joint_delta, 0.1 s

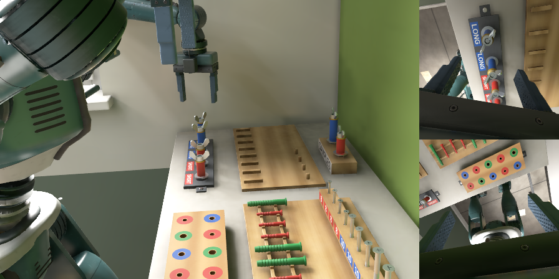R joints 113 20 -68 97 -62 115 -92, 349 -50 1229, 0 0 -100, 0 -100 0, 110. L joints 52 117 -57 124 103 -80 -90, 251 476 1005, 0 0 -100, 98 -19 0, 80. Torso joints 402. Base. Camera 512 -681 1333, -19 92 -36, 98 18 -7

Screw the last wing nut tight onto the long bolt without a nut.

L483501533514513495735500
